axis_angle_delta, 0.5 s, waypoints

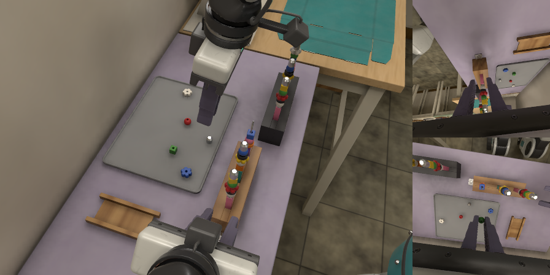R 450 -239 153, 13 -1 -99, 7 100 0, 14. L 384 -72 111, -5 -70 -71, 100 -7 -1, 28. Base. Camera 355 151 605, 14 -59 -79, -96 -27 3

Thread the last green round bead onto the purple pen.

right position: -7.6 -0.4 4.7; rotation: -0.05 1.00 -0.04 0.7; gripper: 0.0
left position: 0.0 0.0 0.0; rotation: -0.03 -0.77 -0.63 0.7
base: -0.1 0.0 0.0
